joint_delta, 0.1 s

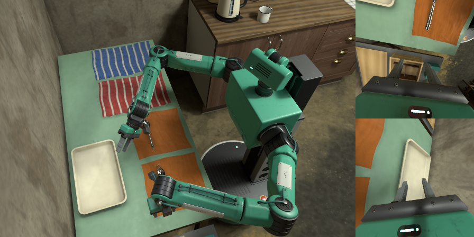R joints 92 32 -90 96 66 -47 -48, 727 -18 942, 59 48 -65, 58 31 75, 40. L joints 128 48 -118 85 115 -93 -58, 628 355 1042, 0 -2 -100, -100 0 0, 60. Torso joints 498. Base. Camera 721 729 2139, -20 -56 -80, -95 31 2

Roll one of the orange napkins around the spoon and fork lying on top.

R496530503497614373494500 L496502498504497506501500 T505 B500500500
